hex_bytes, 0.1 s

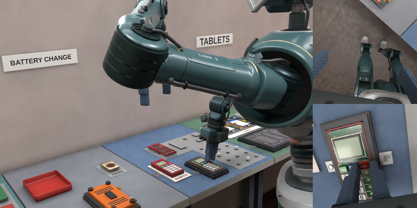R 184 537 1189, -17 98 -4, 79 16 60, 17. L -8 190 809, 1 100 0, 45 0 89, 110. Base. Camera 1401, -1 26 97, 100 4 0

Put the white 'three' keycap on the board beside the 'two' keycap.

83C8547E37F37F07F4D90800800800800800800000800800800
